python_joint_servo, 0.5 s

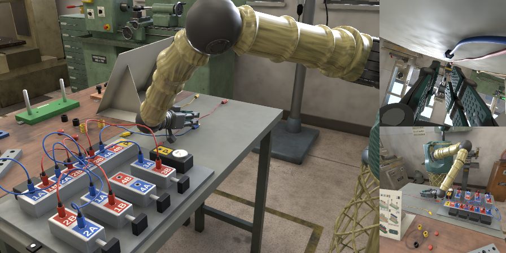R joints 108 10 -49 104 -16 -62 -47, 307 -718 52, -94 -18 -28, 19 -98 -2, 22. Torso joints 635. Camera 1036 171 548, -57 -71 -42, -77 63 -1
arm.servo_j([1.883, 0.166, -0.858, 1.816, -0.277, -1.088, -0.829])
arm.gripper.move(0.022)
torso.move(0.635)

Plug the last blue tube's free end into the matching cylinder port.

arm.servo_j([1.847, 0.182, -0.835, 1.799, -0.266, -1.074, -0.809])
